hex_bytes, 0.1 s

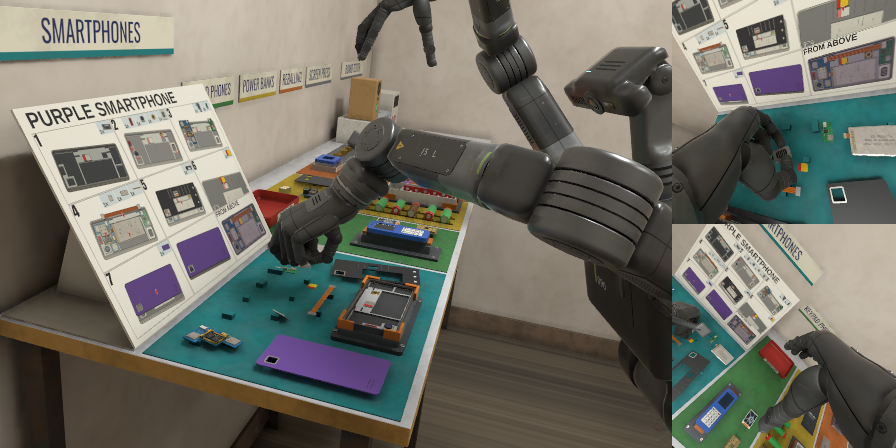R 108 44 1028, 0 100 0, -100 0 3, 96, tips 15 -12 123, 21 106 124, 4 106 125, -13 107 122, -28 104 102. L -17 350 807, 1 98 18, 98 -4 20, 5, tips 18 -32 107, 18 -60 108, 6 -45 65, -10 -42 58, -22 -41 52. Base. Camera 386, 3 32 95, 100 -9 0

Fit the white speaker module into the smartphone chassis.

8008058028008008000008008008008008008008008008008008008008008008007B38887EE8208156A2FFF800800800800800800800800800800800800800800800800800800
